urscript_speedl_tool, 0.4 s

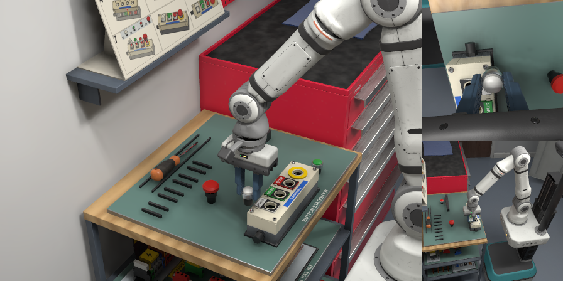R 56 871 1143, -2 100 1, -86 -2 51, 28. Base. Camera 1799, -2 54 84, 100 3 0

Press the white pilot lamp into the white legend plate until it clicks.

speedl(in_tool([-0.065, -0.082, 0.001, 0.00, 0.00, 0.00]), a=5)
rq_move(252)
set_base([0.000, 0.000, 0.000])
